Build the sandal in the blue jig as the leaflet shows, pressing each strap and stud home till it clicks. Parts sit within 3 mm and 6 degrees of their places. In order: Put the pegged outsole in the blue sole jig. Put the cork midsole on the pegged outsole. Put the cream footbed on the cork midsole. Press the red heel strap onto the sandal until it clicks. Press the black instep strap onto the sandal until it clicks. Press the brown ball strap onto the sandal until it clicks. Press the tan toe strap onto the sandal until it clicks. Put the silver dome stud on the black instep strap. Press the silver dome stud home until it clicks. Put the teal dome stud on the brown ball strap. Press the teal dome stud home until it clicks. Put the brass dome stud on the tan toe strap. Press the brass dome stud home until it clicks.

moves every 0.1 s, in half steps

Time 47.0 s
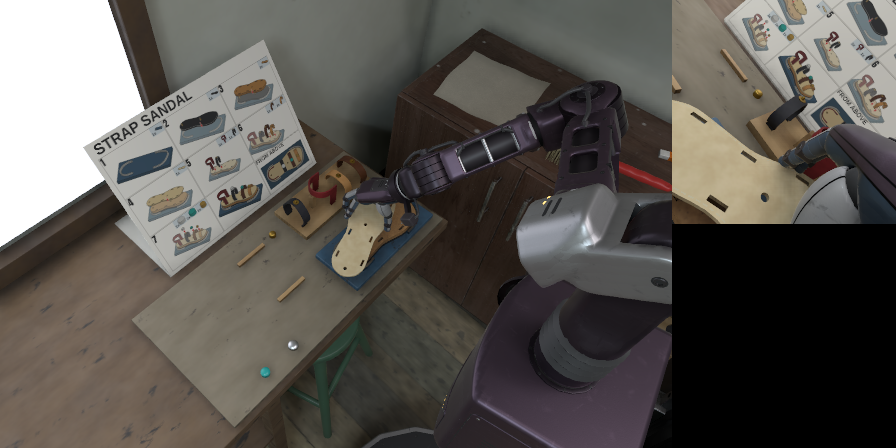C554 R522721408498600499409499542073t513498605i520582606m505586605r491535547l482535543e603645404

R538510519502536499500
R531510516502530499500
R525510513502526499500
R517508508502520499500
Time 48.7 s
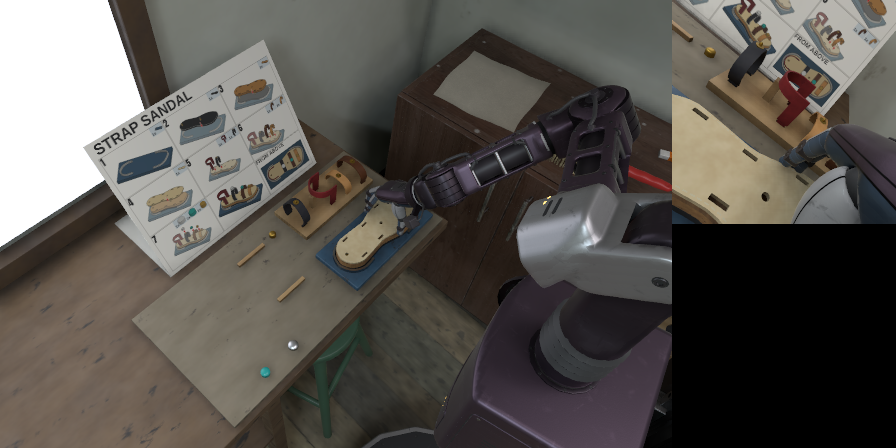C554 R531727413494600496428498570073t513498605i519583606m506586605r491536547l482535543e607646403

R499512498
R499510498
R501508497
R499500498
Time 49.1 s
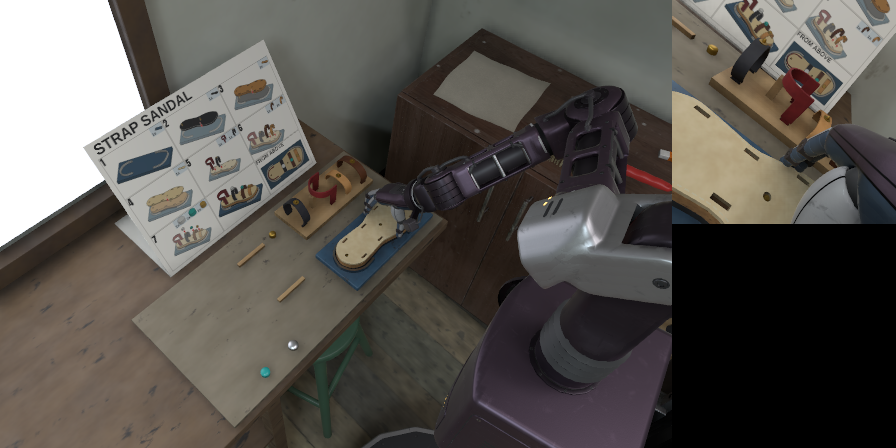C554 R531728413494600496428498570073t513499605i519583606m506586605r491536547l482535543e606647403

hold
hold
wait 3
Rt500519501i500493502m499488501
R500500500t500508501i500497501m499495501
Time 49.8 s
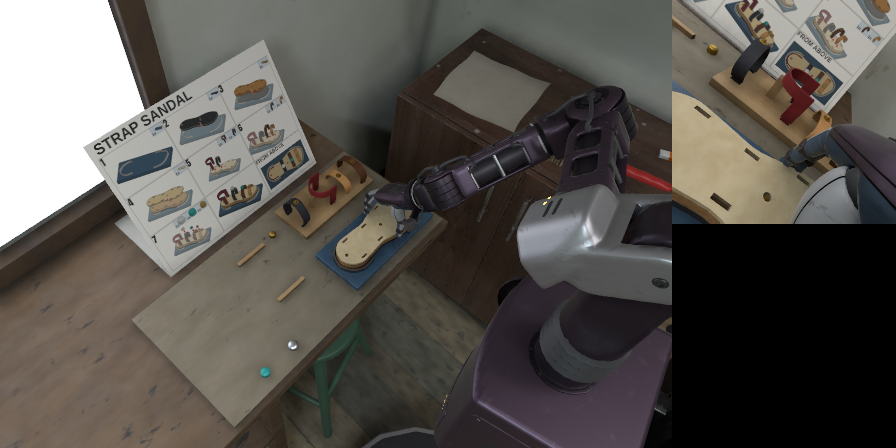C554 R531728413494600496428498570073t513499605i519583606m506586605r491536547l482535543e606647403

Rt500499500i500501500m500501500
Rt500498500i500502499m500502500
Rt500496500i500503499m500503500
Rt500493499i500504499m500503500r500499502l500499501
Ri500505498m500502500r500499503l500498505
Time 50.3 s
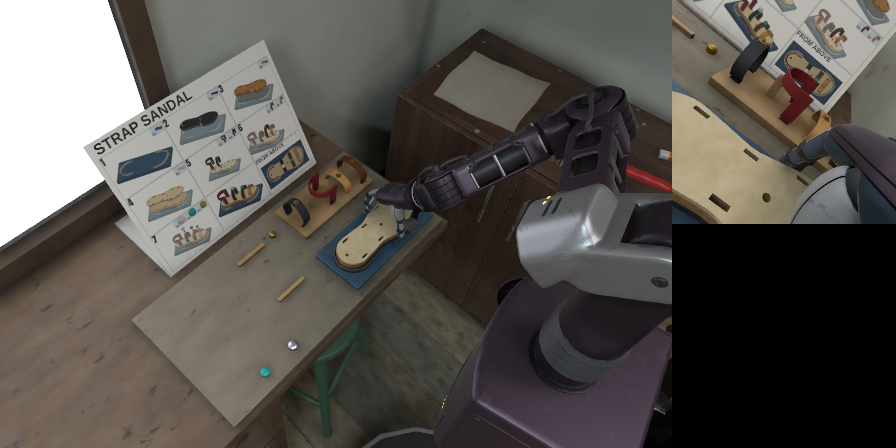C554 R531728413494600496428498570081t513493604i519585606m506589605r491536548l482535543e606647403

Rr500497504l500499503
Rr500499505l501498503
Rm499500500l501499503
Rr500501503
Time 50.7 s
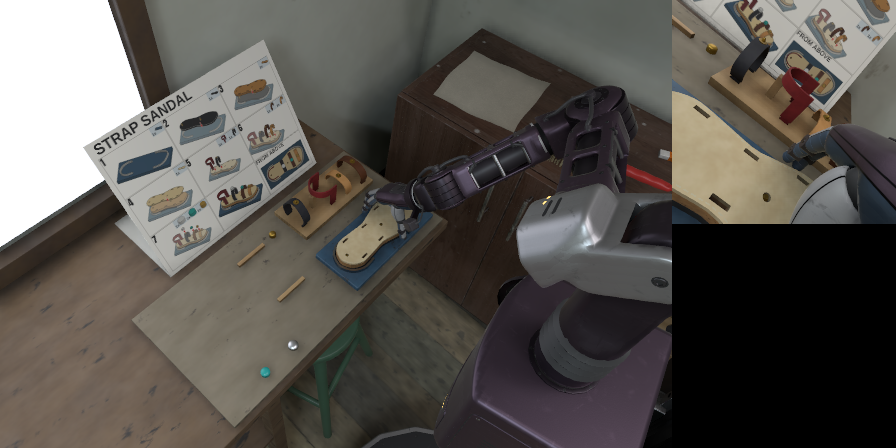C554 R531728413494600496428498570081t513489603i519589604m506590605r491533553l482533547e606647403

Rr500500502
Rl500500501
Rl500500501
hold
R499490498
R499478498
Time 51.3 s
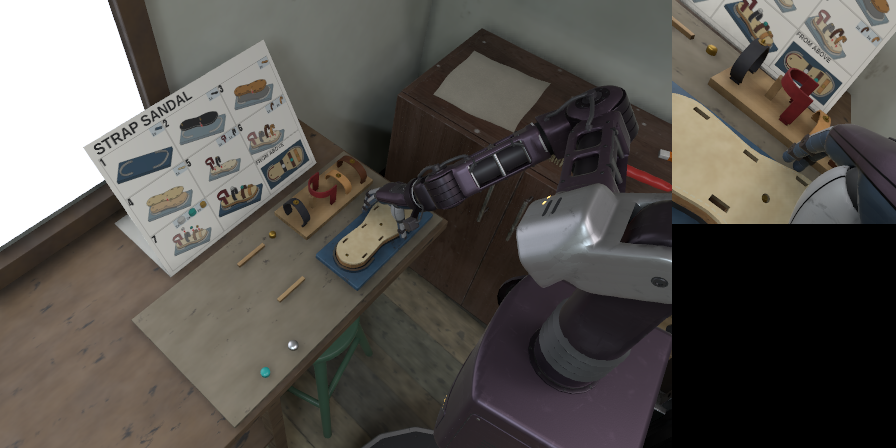C554 R531727413494600496428498570081t513489603i519589604m505590605r492534555l482532550e606646403

R487468506
R474462514502498499500
R453460527
R437460539502498496500
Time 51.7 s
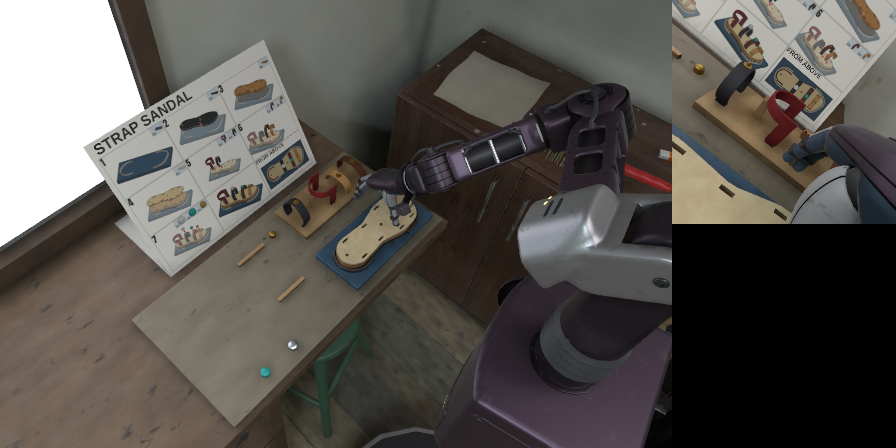C554 R526721416495600497428498569081t513489603i519589604m505590605r492534555l482532550e605645403

R425464547
R419466551502498496500
R415476553504498495500
R415490553e413496519
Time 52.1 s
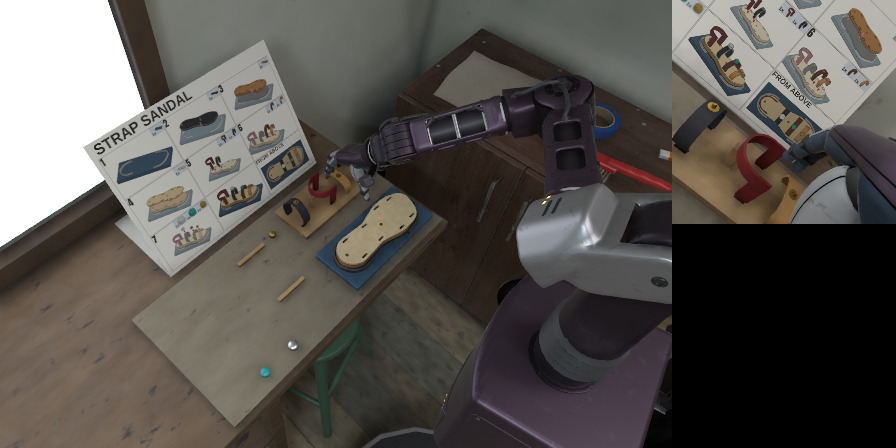C554 R509714428498600498427500568081t513489603i519589604m505590605r492534555l482532550e592645408

R429518545503500498500
R448542533503500498500
R471560518
R488558507503498498500
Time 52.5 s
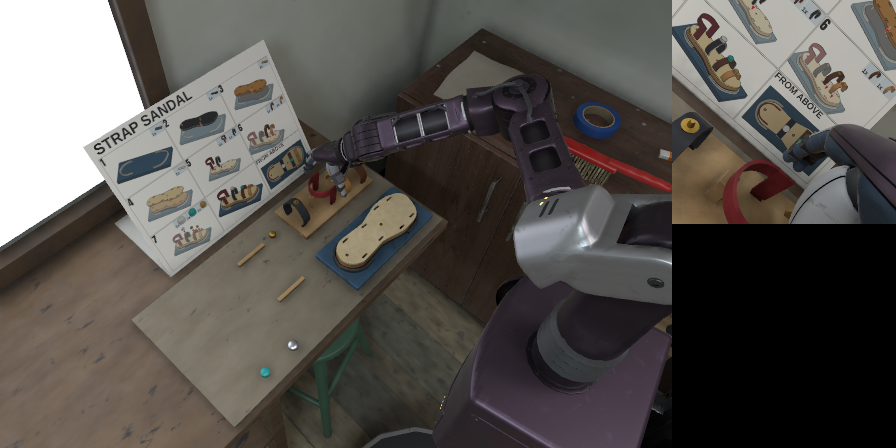C554 R500723434500600499427501568081t513489603i519589604m505590605r492534555l482532550e578648410

R497548499
R501534497
R501520497
hold
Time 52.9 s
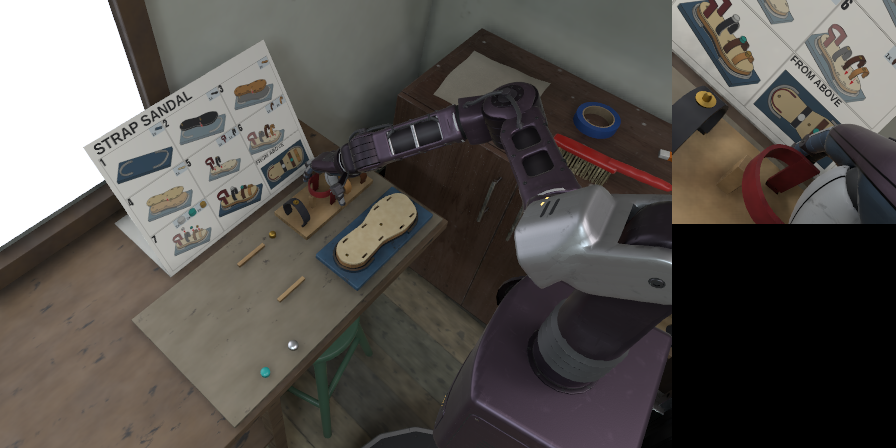C554 R500729434500600500426500567081t513489603i519589604m505590605r492534555l482532550e575651409

hold
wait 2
Rt500502501i501498501m500497500
Rt500505501i501491501m500495500
Rm500495500
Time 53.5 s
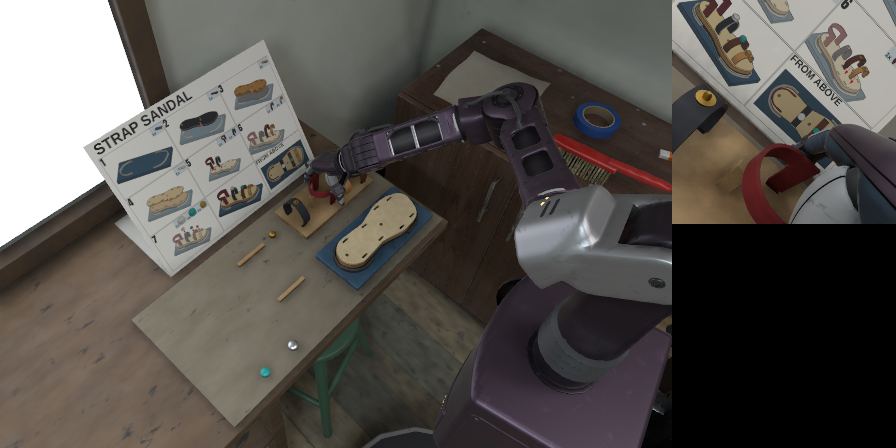C554 R500729434500600500426500567081t513491604i520585605m505587605r492534555l482532550e575651409

Rt500507501i500494500m500495500
Rt500506500i500495500m500495500
Rt500506500i500494500m500495500
Rt500504500i500494500m500495500
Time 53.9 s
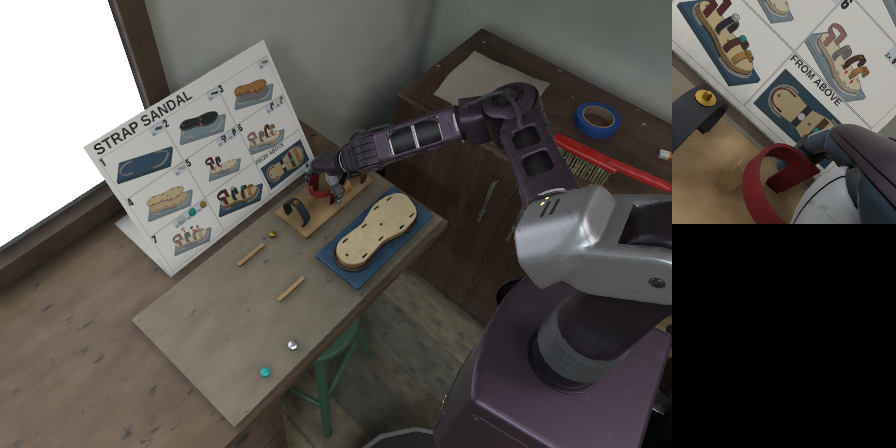C554 R500729434500600500426500567065t513500604i520575605m505580605r492534555l482532550e575651409

Rt500506500i500494500m500495500
Ri500494500m500495500
Rt500505500i500494500m500495500
Rt500505500i500499500m500495500
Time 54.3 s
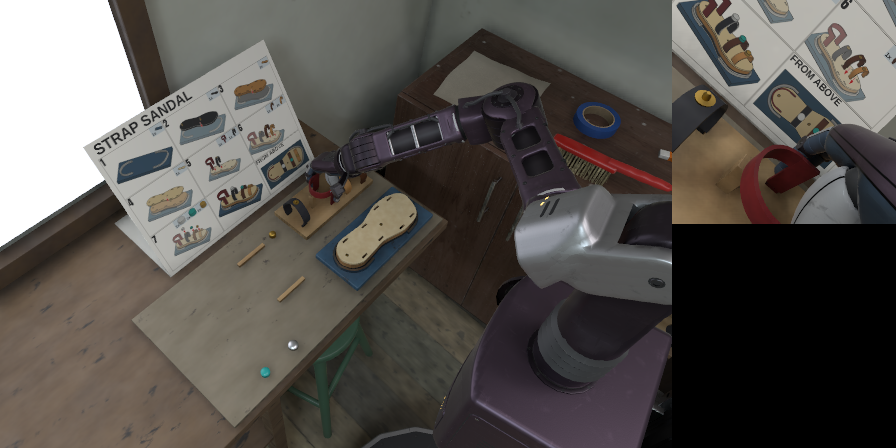C554 R500729434500600500426500567054t513505604i520570605m505574605r492534555l482532550e575651409

Rt499500500m500495500
Rm500495500
Rm500495500
Rt501508500i499496500m500497499
R501500497t501521498i499490499m500492498r500500498l500501498
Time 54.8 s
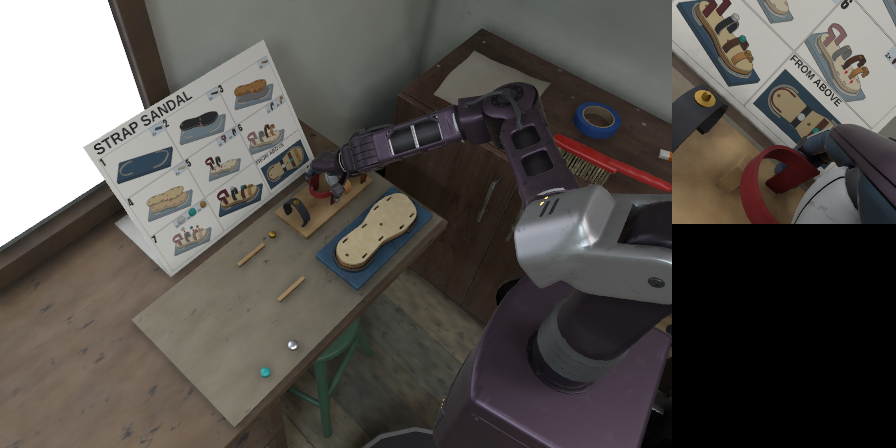C554 R499729434500600500426500567052t512505604i520570605m505570605r492534555l482532550e575651409

Rt502531495i499485499m500487497l501500498
R501492497t502531494i499485498m500486497r500500497l501501498
R501484497t502532493i499483497m500484496l501501498
R500470496r500500498
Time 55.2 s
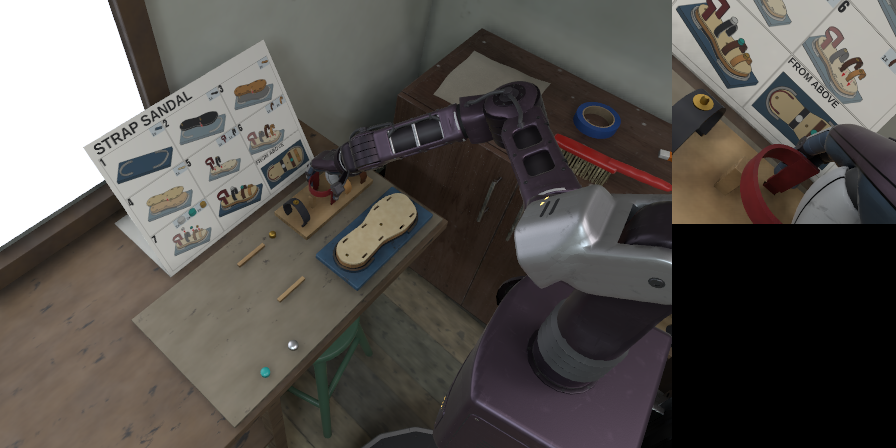C554 R500727434500600500426500567049t512508605i520569605m505570605r492534552l482534547e575651410

R502458492r500500498l500500498
R509454473r500500498l500500498
R520456452500502500500
R529466430t503531493i498483498r500500498l500500498
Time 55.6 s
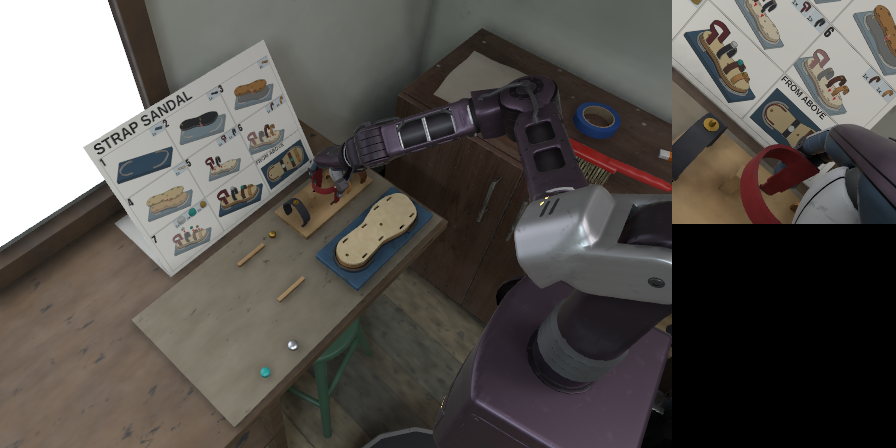C554 R502719428500600500427500568049t512508605i521569605m505570605r492534550l482534545e580648410

R535476417
R538486410e533492496
R539492407r500501499l500501499
R535496412
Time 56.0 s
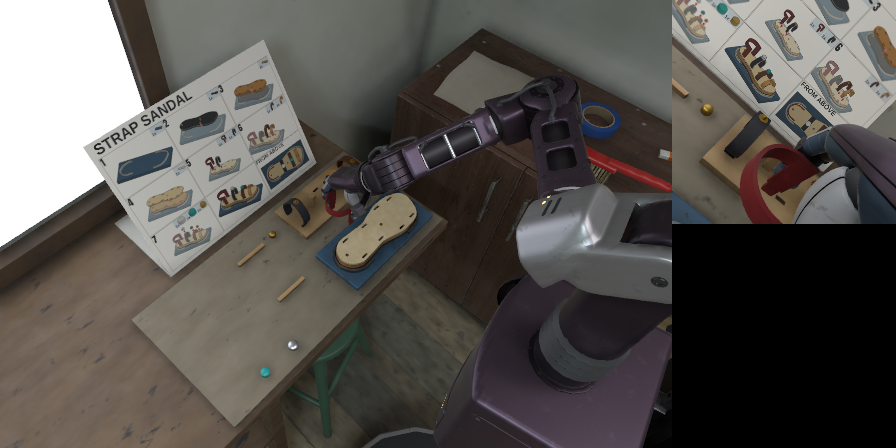C554 R509716411500600501427500568049t512508604i520569605m505570605r492534548l482534543e587646409

R533500420500502500500
R527502434
R521504447r500501499
R516506462
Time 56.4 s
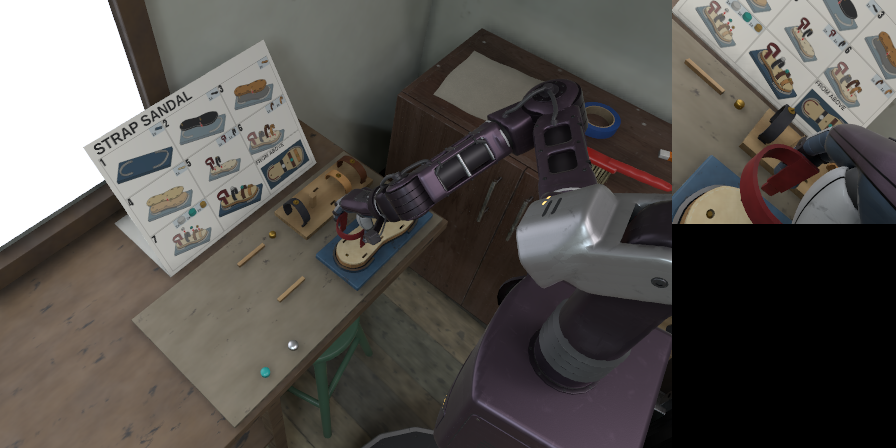C554 R514717399500600501428499569049t512508604i520569605m505570605r492535548l482535543e590648408

R510508475
R505506485
hold
hold
R499500498
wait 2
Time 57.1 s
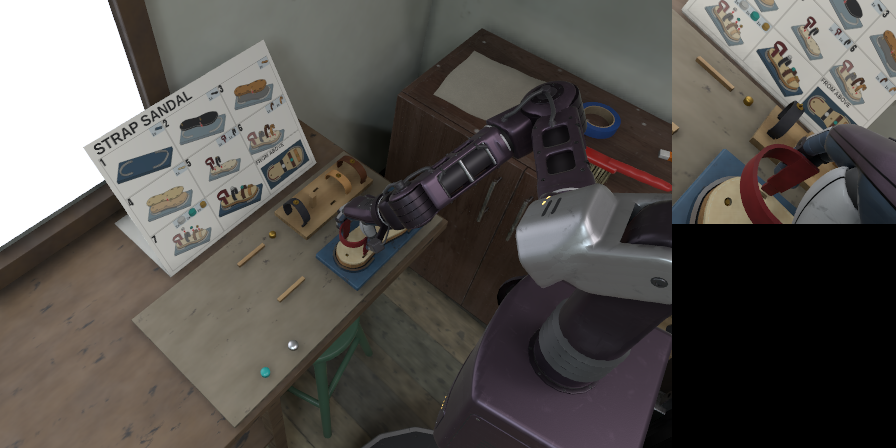C554 R515718396500600501427499569049t512508604i520569605m505570605r492535547l482535543e589649408

hold
R499500498
hold
R500500500
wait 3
R499500498
R499506498496502500500
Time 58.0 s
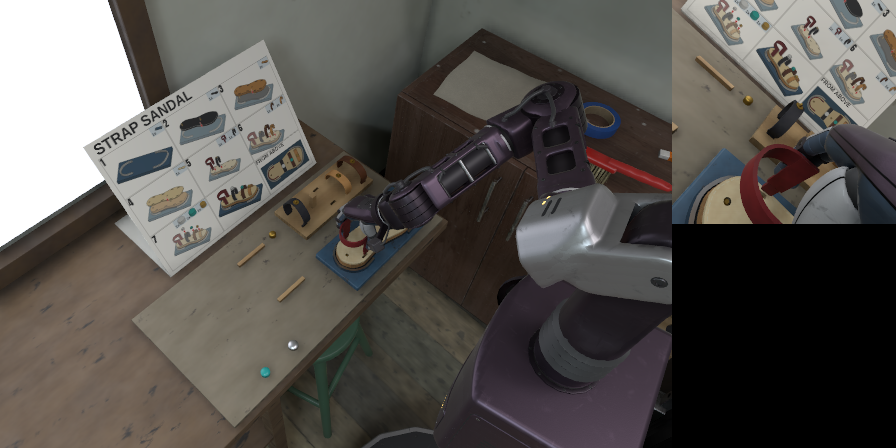C554 R515718397500600501427500569049t512508604i520569605m505570605r492535547l482535543e590649408

R499510498494502502500
R499512498
R499512498
R499512498
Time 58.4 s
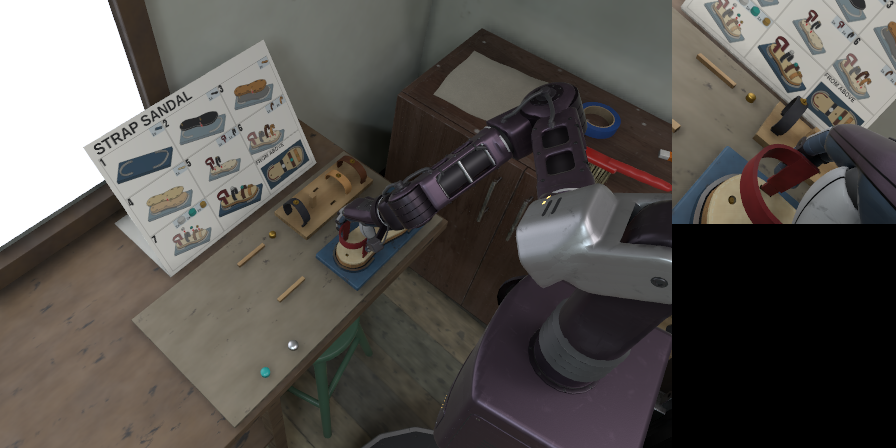C554 R515720397499600498428501570049t512508604i520569605m505570605r492535547l482535543e589650408

R499512498
R499512498
R501512497
R501512497
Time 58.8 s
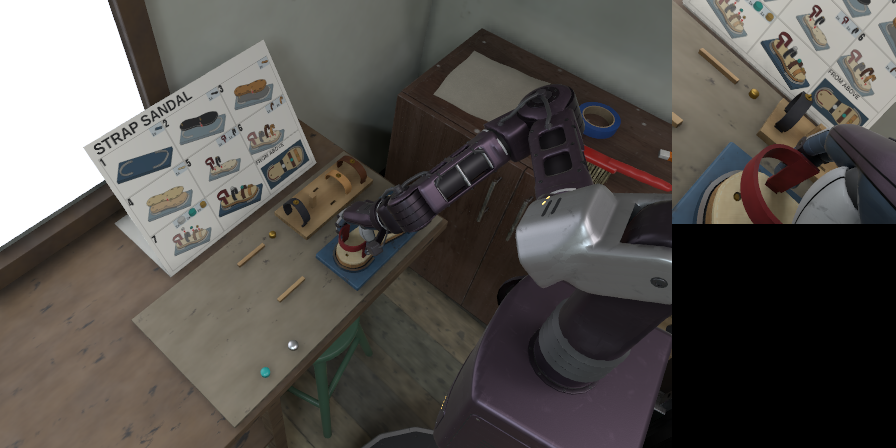C554 R515723397499600498428501569049t512508604i520569605m505570605r492535547l482535543e589651408

R499512498
R499500498
hold
hold
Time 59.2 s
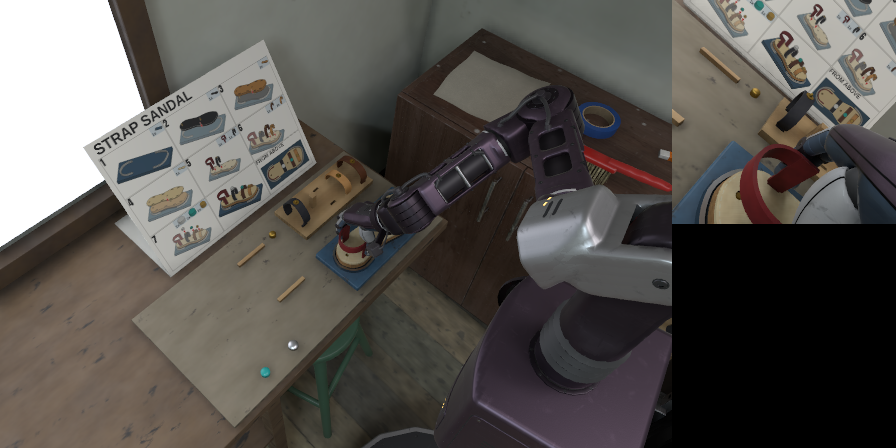C554 R515723397499600498428501569049t512507604i520569605m505569605r492535547l482535543e589651408

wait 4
R499502498t504538490i499480496m499481496r500501500
R499504498t504539489
R499508498t504540489i498479496
R501512497
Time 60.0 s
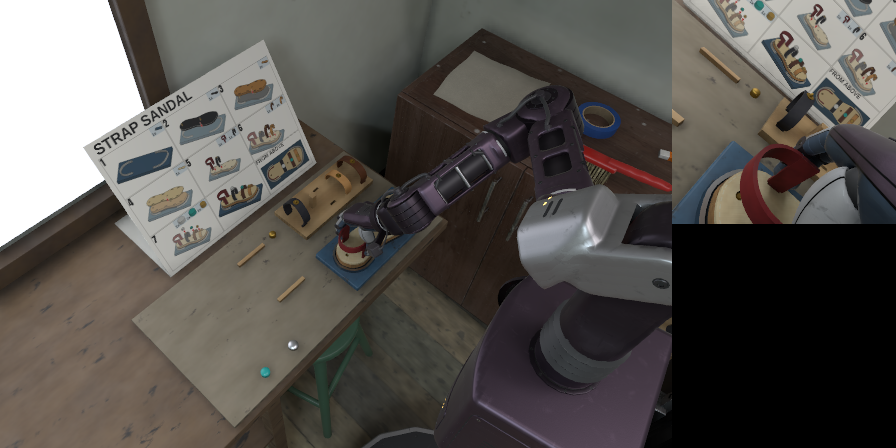C554 R515723397499600498428501569049t512507604i521569605m505569605r492536547l482535543e588651408

R501514497
R499516498
R500520500
R502522499
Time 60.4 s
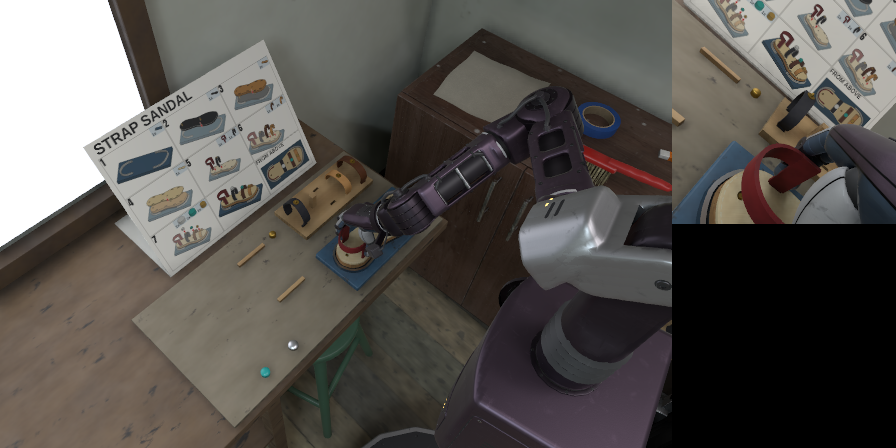C554 R515724397498600498428500569049t512508604i520569605m504569605r492536547l482535543e588652408

hold
R497500499
R500500500499500498500
hold
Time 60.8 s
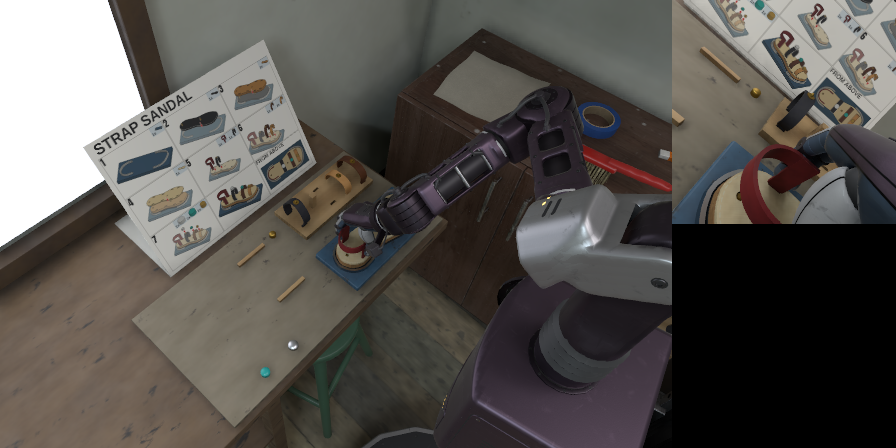C554 R515723397499600498428501569049t512507604i520569605m505569605r492536547l482535543e589651408

hold
R499504498
hold
Rt502524497i499489499m500489498
R501502497t500502500i500499500m500499500
Rt500498500i500502500m500502500
Rt500496500i500504500m500504500
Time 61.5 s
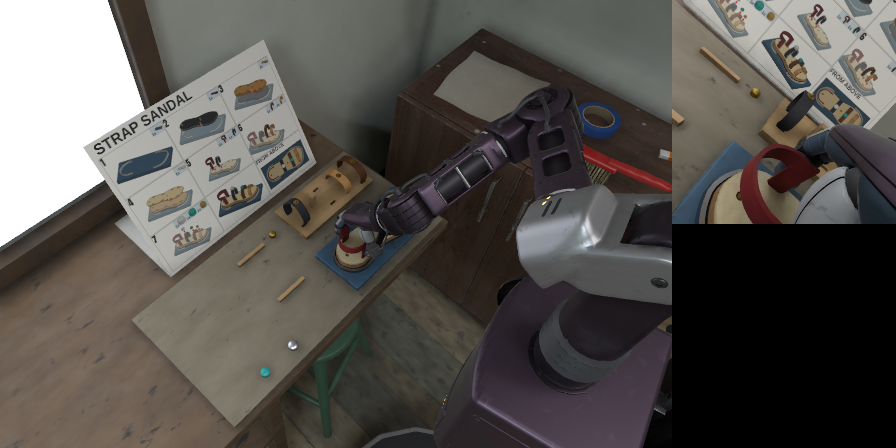C554 R515723397499600498428500569051t512506605i520570605m505570605r492536547l482535543e589651408

R501494497t500491499i500509500m500508500r500500501l500500501
R499480498t501485498i500517499m500518499r500498503l500499503
R497460499498500501500t501489499i500510500m500512500r500499502
R496442500498500504500t500495500i500505500r500499505l501499504
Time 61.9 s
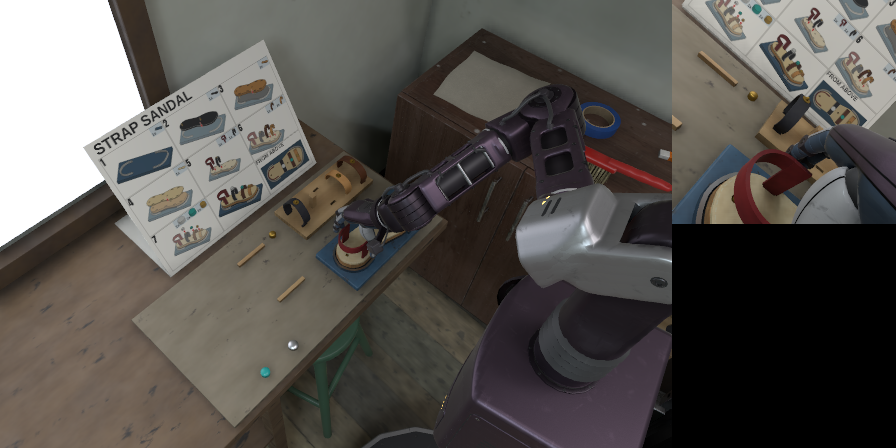C554 R515721397499600498428501570077t513494603i520584605m505584605r492535549l482534545e590650408

R485430510494498506500t500500501l500500503
R466424524493498507500
R442438543491498508500r500500502l500500501
R420472557491498508500r500499502l501499502
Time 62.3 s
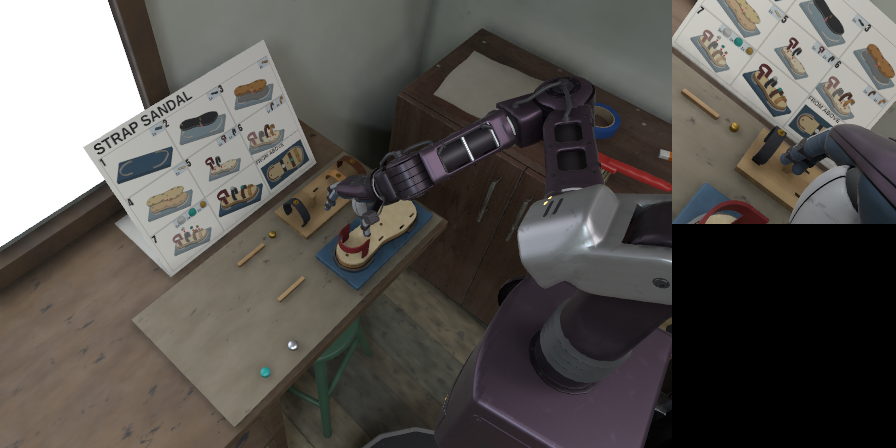C554 R509707401494600493427501569081t513492604i520586605m505586605r492535554l482534548e592646408

R412504563492498510500t500501500e443496510
R415524560492498510500
R428530555494498509500
R442530543494500506500
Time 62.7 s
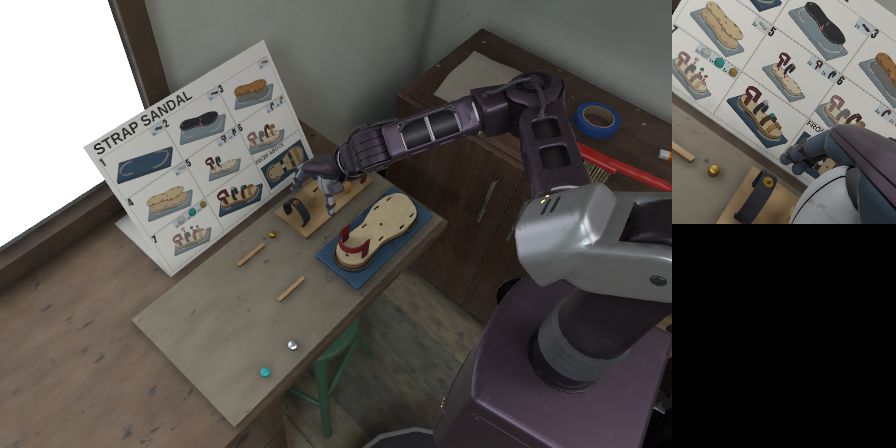C554 R493709413489598486426501567080t513493604i520585606m505586605r492534555l482533550e580646410

R456526532496500505500
R469524522496500505500
R481518512
R493510504
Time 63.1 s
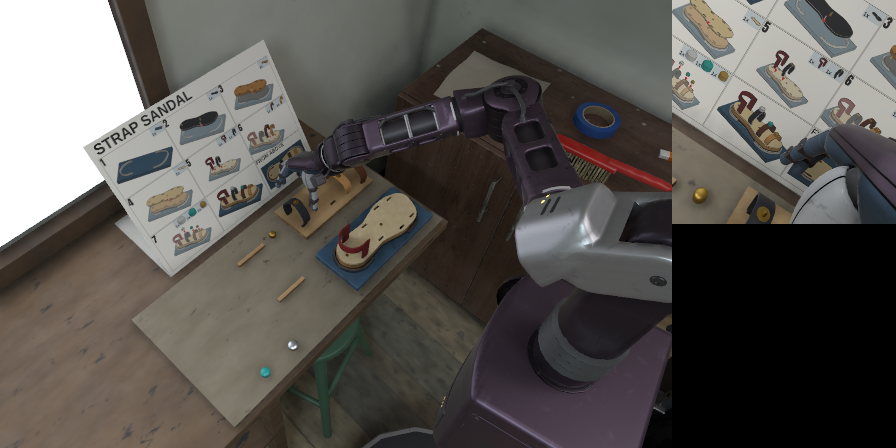C554 R486714419486598483426501567080t513493604i520585606m505586605r492534555l482533550e573648410

hold
R501500497501500502500
hold
hold
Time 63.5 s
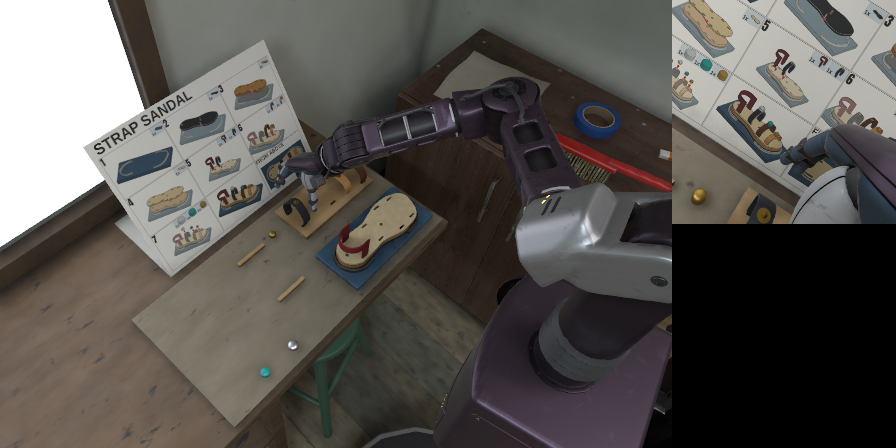C554 R485715419485598483426500567080t513493604i520585606m505586605r492534555l482533550e573649410

hold
R501498497i499501500m500495500
Rt500499500i497502499m499479496
Rt500497500i494503499m499459480
Rt500497499i494503498m500460465
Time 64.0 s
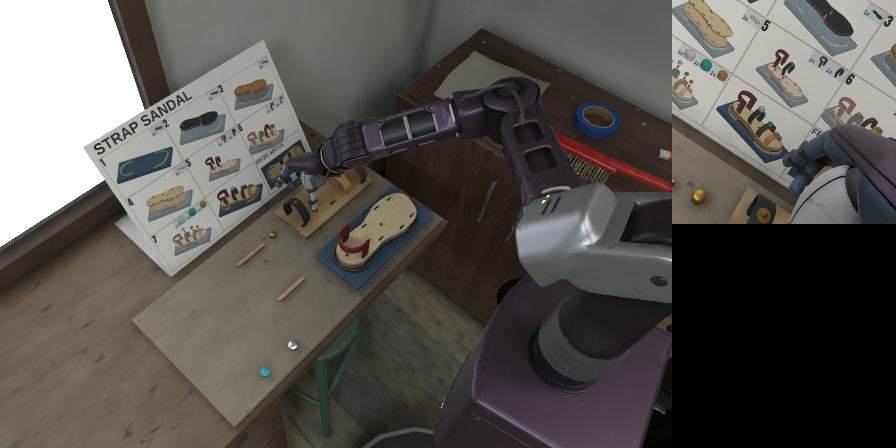C554 R486714419485598484426500567070t513491604i517585605m503562600r492534555l482533550e573649410

Rm502475464
hold
hold
Rm500499497
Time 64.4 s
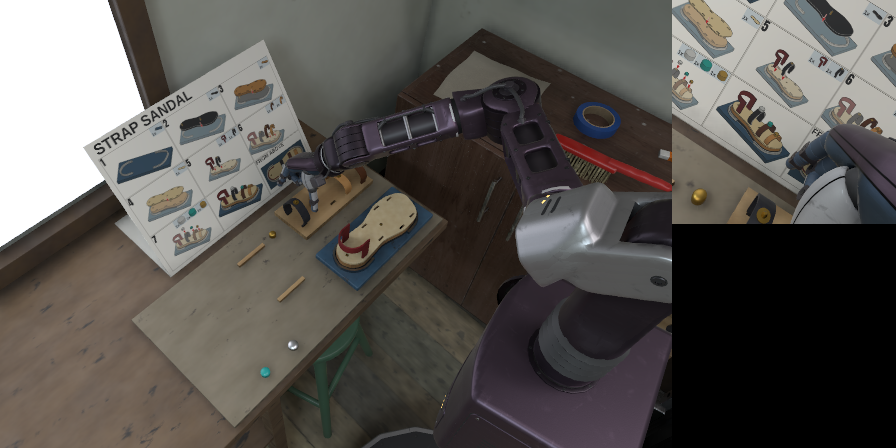C554 R486714419485598484426500567059t513490603i513586605m505537563r492534555l482533550e573649410

hold
hold
hold
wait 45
R499500498t500503501i500498500
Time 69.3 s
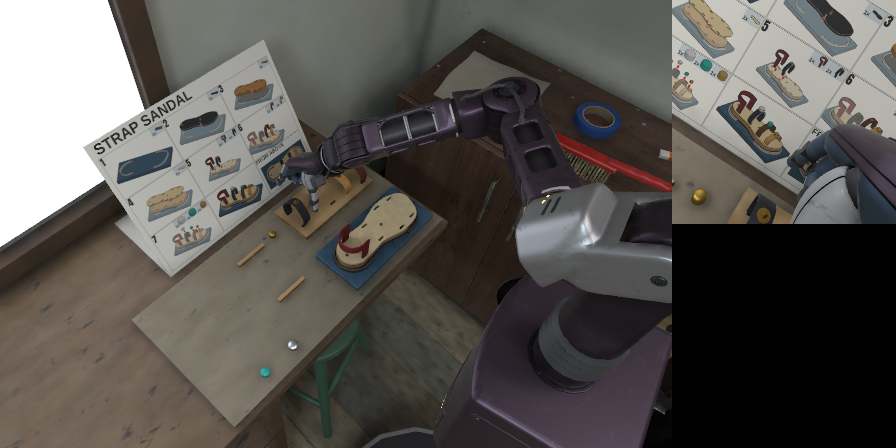C554 R486714419485598484426500567060t513490603i513588604m505536563r492534555l482533550e573649410

R501510497
R501522497502500499500
R501538497
R501548497
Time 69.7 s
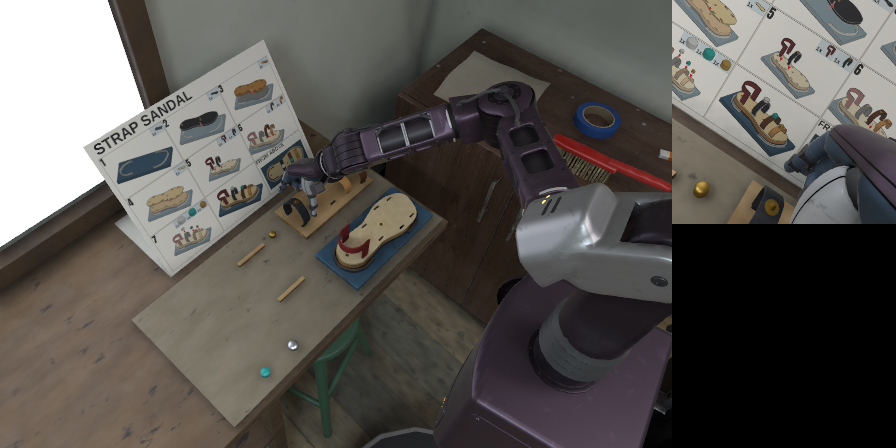C554 R486720419486598484426500567054t513493604i513582606m505536563r492534555l482533550e572651409

R501548497
R501540497
R501526497
R501516497
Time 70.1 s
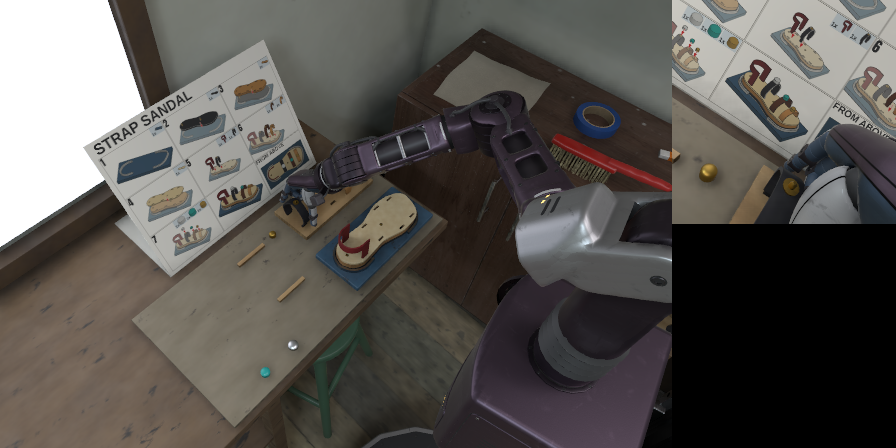C554 R486727419486598484426500567054t513493604i513582606m505536563r492534555l482533550e570655409

hold
hold
hold
Rt500507500i499498499
Ri499498499
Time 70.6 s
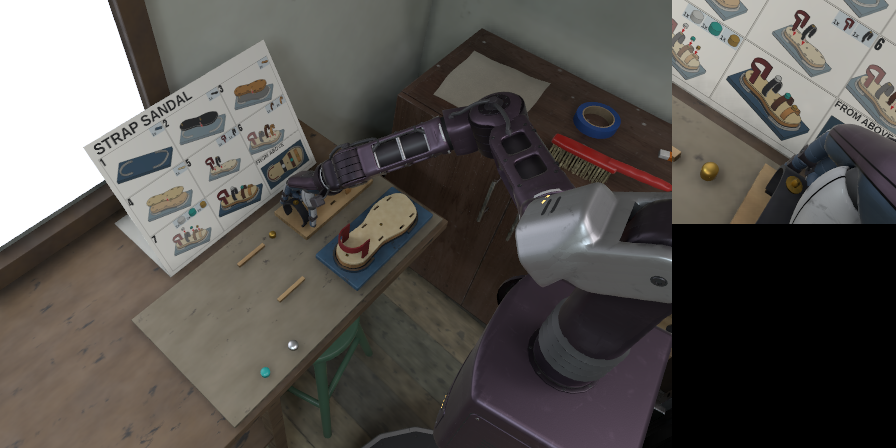C554 R486728419486598484426500567052t513494604i513581606m505536563r492534555l482533550e570656409

Ri500500499
Rt500506500
Rt500506500i500503498
Rt500506500i500505498
Ri500504499
Rt500512500i500492501m500500498r500500499l500500499
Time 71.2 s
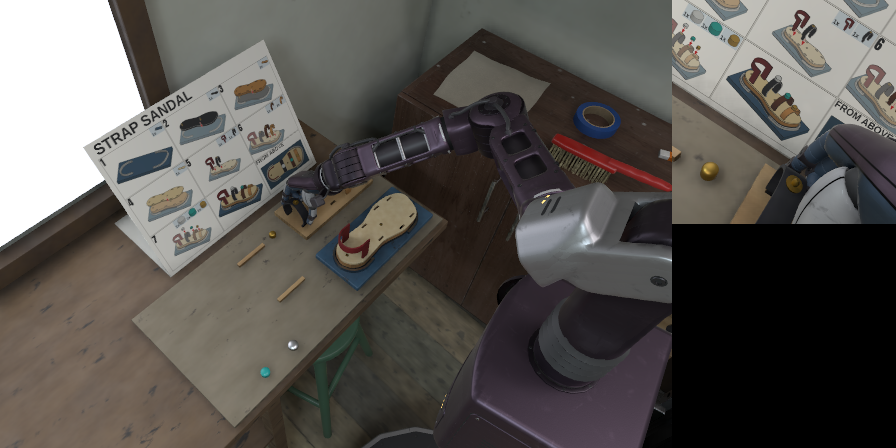C554 R486728419486598484426500567041t513504604i513580607m505536563r492534555l482533550e570656409

Rt501521499i501481501m500500497r500500497l500500498
Rt501524498i501478501
R501496497t502526497i501481500m500500497l501500498
R501488497r500500498l501500498
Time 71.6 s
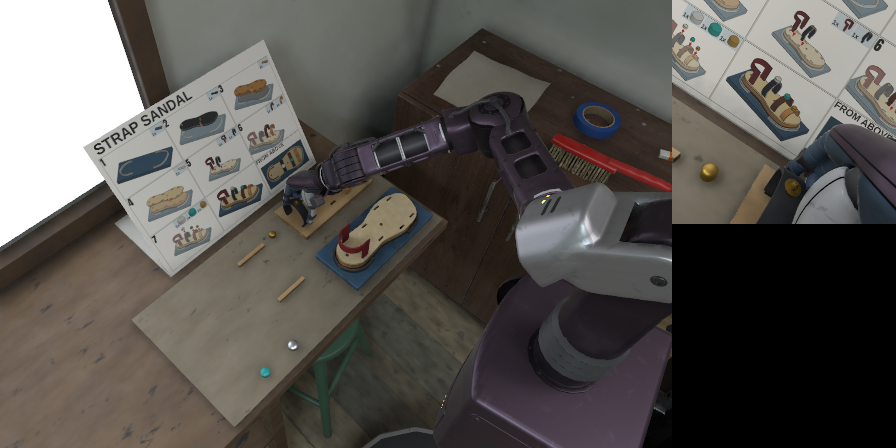C554 R485728419486598484426500567039t512504604i513574608m505536559r492534552l482533548e570655409

R502472496t502527497m500500497r500500498
R505456497i500483500r500500498l500500498e513472506
R515444493
R529436489m500500497r500500498l500500498
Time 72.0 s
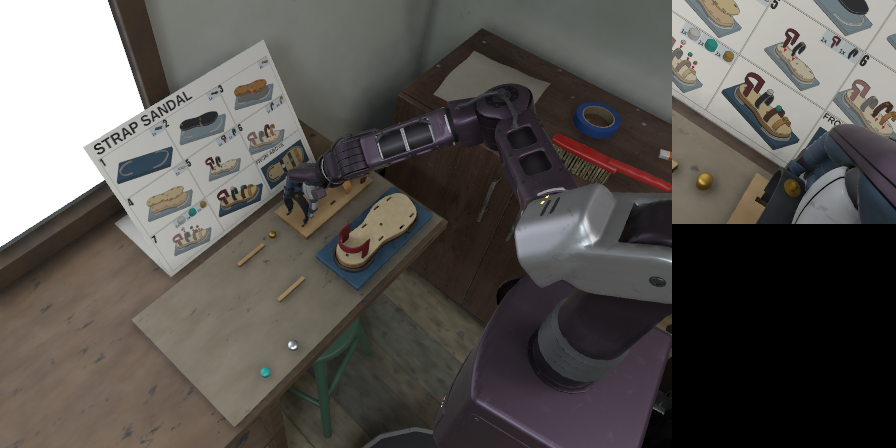C554 R487720419486598484426500567039t512503605i513574608m505536557r492533550l483533545e573651409

R550436482
R571438477
R585448473500500500500i501484500m500501498r499501499l500501499
R592456470
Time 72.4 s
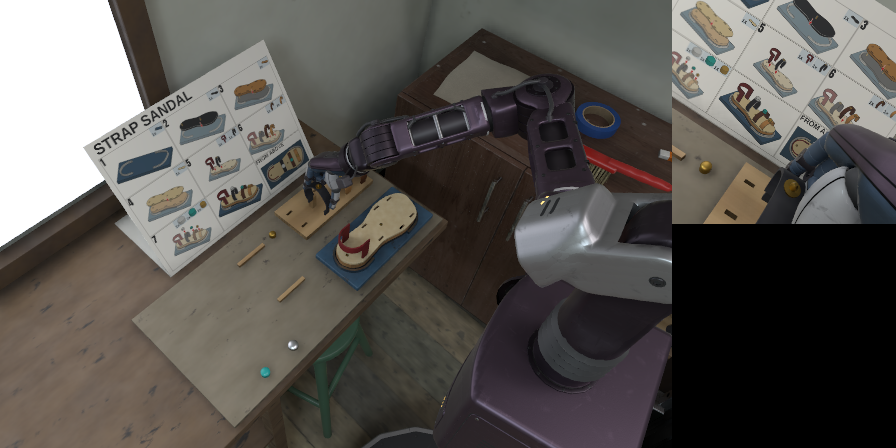C554 R499709415485598485426500568039t512503605i513574608m505537554r492534549l482533544e588646409

R596470468
R597484467500500500500
R590506470i501484500r500501499l500501499
R572528476
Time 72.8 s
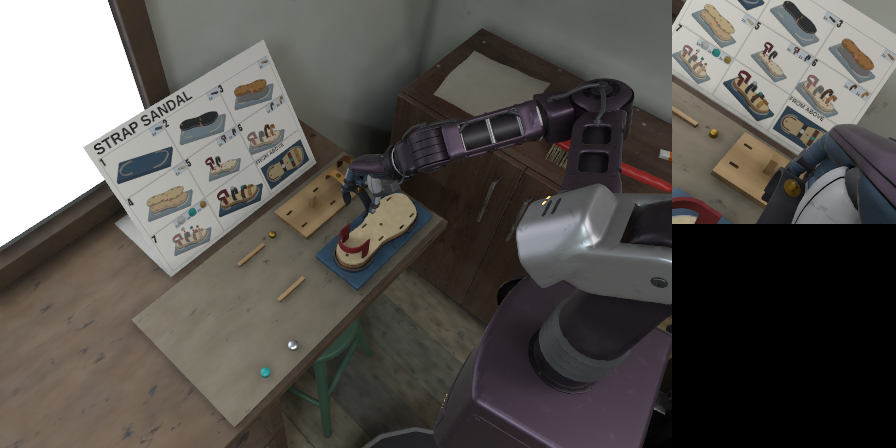C554 R518705409485598485427499568040t512503605i513574608m505538553r491534548l482534543e606644403

R548544482
R528550487
R513544494
R503534498
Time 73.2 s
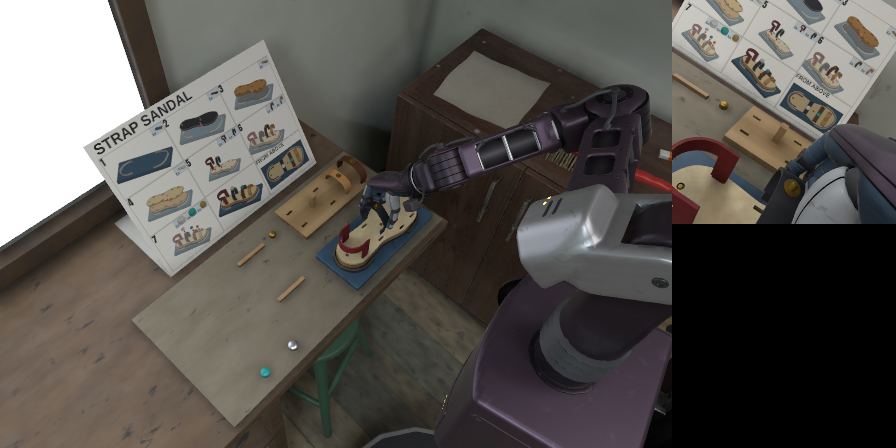C554 R525714406485598485426499568040t512503605i513574608m505538553r492535547l482535543e610644401

R501520497
hold
hold
hold
